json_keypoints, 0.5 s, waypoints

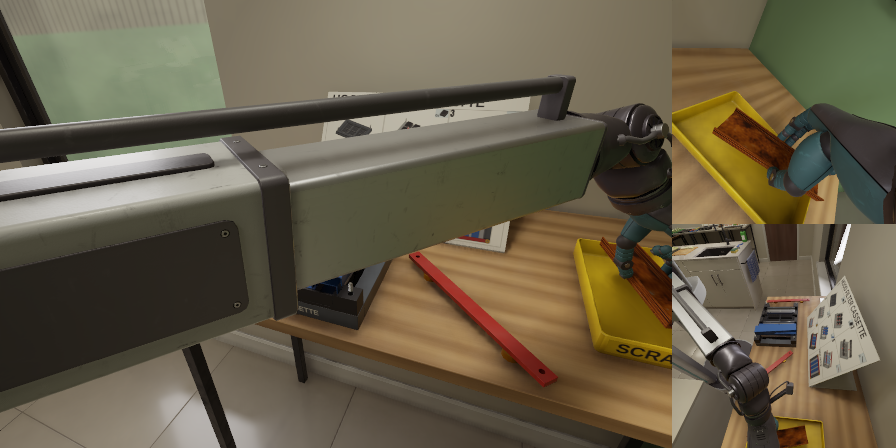R 505 -748 80, 4 -1 -100, -5 -100 1, 39, tips 15 20 122, 23 74 123, 6 74 123, -8 29 64, -17 30 57. Base. Camera 44 -373 425, 86 13 -50, 11 -99 -6
{"arm": {"points": [500.4, -746.7, 200.2, 506.6, -718.8, 80.0, 503.5, -777.9, 80.7], "thumb": [14.7, 19.5, 121.7], "index": [23.4, 73.6, 122.8], "middle": [6.2, 73.9, 122.7], "ring": [-8.0, 28.8, 64.2], "little": [-17.1, 30.4, 56.6]}, "base": [0.0, 0.0, 0.000]}

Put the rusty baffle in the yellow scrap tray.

{"arm": {"points": [501.6, -749.7, 194.6, 507.3, -728.9, 74.5, 505.0, -773.4, 75.0], "thumb": [16.2, 35.4, 117.8], "index": [22.9, 65.4, 121.7], "middle": [6.5, 65.5, 120.7], "ring": [-7.7, 28.3, 63.0], "little": [-16.3, 30.4, 57.5]}}
